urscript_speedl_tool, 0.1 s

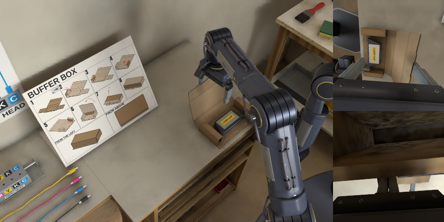R 332 1073 797, -66 0 75, -75 0 -66, 2. L 181 935 796, 5 100 -6, -66 7 75, 110. Base. Camera 1096, 1 80 60, 100 -2 0

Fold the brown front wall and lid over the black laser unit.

speedl(in_tool([0.000, 0.000, 0.000, 0.00, 0.00, 0.00]), a=5) # right
rq_move(255) # right
speedl(in_tool([0.000, -0.216, -0.027, 0.00, 0.00, 0.00]), a=5) # left
rq_move(1) # left
set_base([0.000, 0.000, 0.00])
